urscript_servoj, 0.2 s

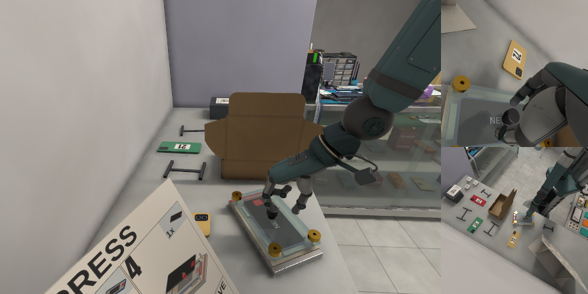R joints -31 31 130 -17 0, 459 254 87, -1 0 -100, 86 51 -1, 21, tips 15 22 124, 15 72 125, 6 44 74. Torso joints 721. Base. Camera 291 636 452, 59 -64 -49, -73 -68 1
servoj([-0.5346, 0.5378, 2.2611, -0.2956, 0.0012])
rq_move(198)
set_thumb([0.015, 0.022, 0.124])
set_index([0.015, 0.072, 0.125])
set_middle([0.006, 0.044, 0.074])
set_torso([0.721])
set_base([0.000, 0.000, 0.0000])

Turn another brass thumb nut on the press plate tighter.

servoj([-0.4939, 0.5963, 2.1303, -0.2309, 0.0030])
set_thumb([0.015, 0.021, 0.124])
set_middle([0.006, 0.044, 0.075])
set_base([0.000, 0.000, 0.0003])
